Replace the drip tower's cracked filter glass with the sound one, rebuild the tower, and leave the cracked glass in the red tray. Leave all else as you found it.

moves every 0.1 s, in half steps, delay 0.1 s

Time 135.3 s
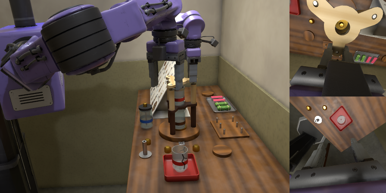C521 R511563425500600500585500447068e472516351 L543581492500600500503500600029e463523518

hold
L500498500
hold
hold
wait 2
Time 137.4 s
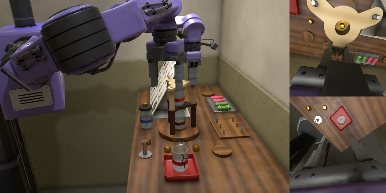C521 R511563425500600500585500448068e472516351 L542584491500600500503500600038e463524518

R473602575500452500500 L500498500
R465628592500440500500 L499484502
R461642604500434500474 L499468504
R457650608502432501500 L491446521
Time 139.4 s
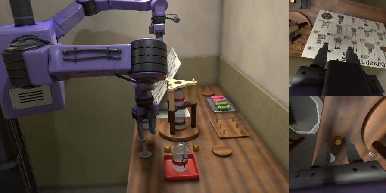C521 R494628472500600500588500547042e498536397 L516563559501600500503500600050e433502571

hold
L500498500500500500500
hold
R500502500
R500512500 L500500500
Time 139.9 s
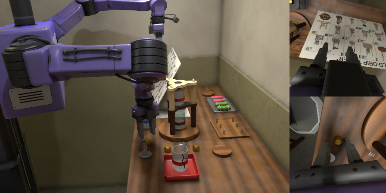C521 R494628472500600500588500547042e498536397 L515563560500600500503500600050e432502572

R500526500
R500536500
R502540501
R500538500
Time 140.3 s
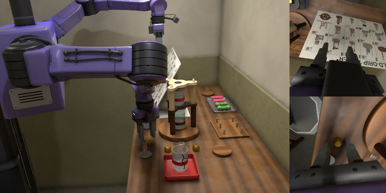C521 R494632472500600500588500547042e498537397 L515563560500600500503500600050e432502572

R500534500
R500522500
hold
hold
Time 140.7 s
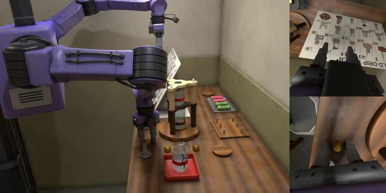C521 R494637472500600500588500547042e498540399 L515563560500600500503500600050e432502572

hold
R500500500500500500470
hold
hold
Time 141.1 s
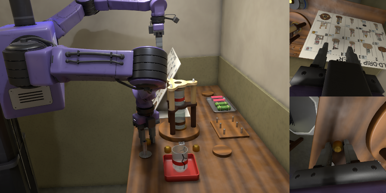C521 R494637472500600500588500547024e498541399 L515563560500600500503500600050e432502572

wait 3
R500484500
R500466500
R500434500
R498408499
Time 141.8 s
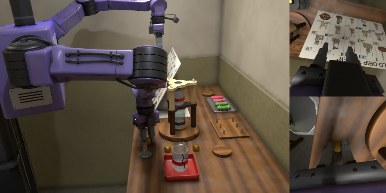C521 R494636472500600500588500547023e498540398 L515563560500600500503500600050e432502572

R500376500
R502354504500498500500
R511340516500488500500
R524340531500472500500
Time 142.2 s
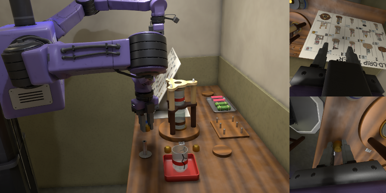C521 R494619472500600501588500547023e498530395 L515563560500600500503500600050e432502572

R543352556498440499500
R560368579498408499500e490438563
R574382597500386500500
R581392608500376500500
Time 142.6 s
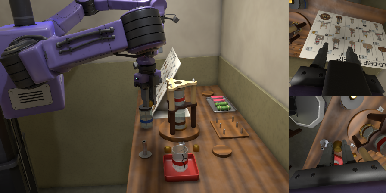C521 R500596479500600500574500568023e496518398 L515563560500600500503500600050e432502572

R586398611500374500500
R586406609501378498500
R575426596501392498500
R560452576501412498500
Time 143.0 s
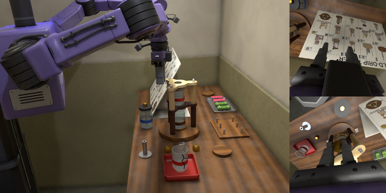C521 R513580495499600500517501598023e494512415 L515563560500600500503500600050e432502572

R539486550501442498500
R520512526501468498500
R508518509
hold
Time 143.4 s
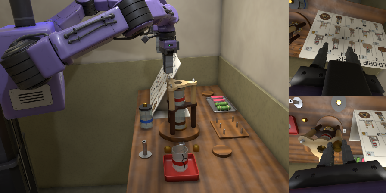C521 R520575505500600500479500598023e491512427 L515563560500600500503500600050e432502572

R501506498
hold
hold
R500500500
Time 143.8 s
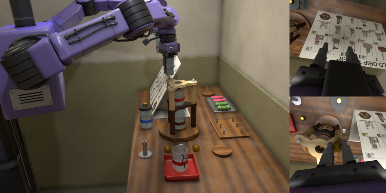C521 R521576505500600500477500597023e491513427 L515563560500600500503500600050e432502572

hold
R500502500
R502506501
R502510501
R503512500
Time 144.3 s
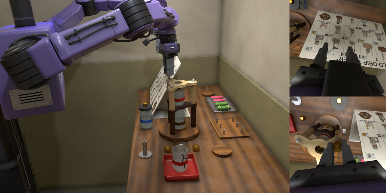C521 R521577506500600500477500597023e491514428 L515563560500600500503500600050e432502572

R501512498
R501512498
R498514499
R500514500
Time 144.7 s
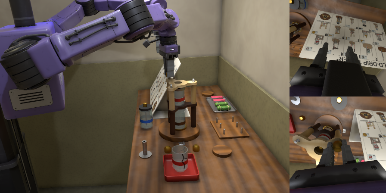C521 R521579506500600500477500597023e491515427 L515563560500600500503500600050e432502572

R500510500
hold
hold
hold
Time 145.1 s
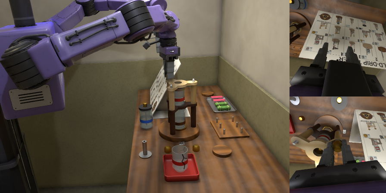C521 R521580506500600500477500597023e491515428 L515563560500600500503500600050e432502572

R500502500500546500500
R500502500500594500500
R500502500500634500500
R500502500500652500500
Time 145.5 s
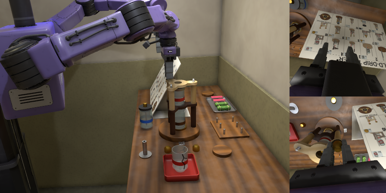C521 R521580506500600500504500600023e491516428 L515563560500600500503500600050e432502572

R500502500500658500500
R500502500500660500500
R500502500500660500500
R500502500500662500500
